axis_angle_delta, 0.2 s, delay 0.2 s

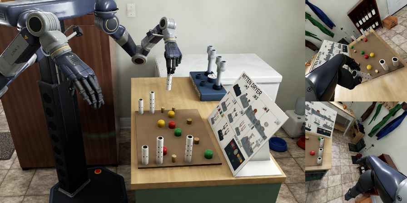R 464 -362 370, 0 0 -100, 100 0 0, 96, tips 15 -12 123, 21 106 124, 4 106 125, -13 107 122, -28 104 102. L 424 267 230, 0 0 -100, -69 73 0, 17, tips 16 -29 124, 24 -59 125, 6 -62 125, -10 -42 56, -22 -42 51. Base. Camera 1016 -884 756, -45 75 -48, 86 52 1

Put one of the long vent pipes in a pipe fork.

right position: 0.0 0.0 0.0
left position: 0.5 8.8 2.6; rotation: -0.01 0.02 1.00 16.7; gripper: 0.2; thumb: 0.1 -1.4 -0.4; index: -0.1 0.4 -0.1; middle: 0.0 0.7 -0.3; ring: -0.1 0.0 0.0; little: 0.0 0.0 0.0
base: 0.0 0.0 0.0
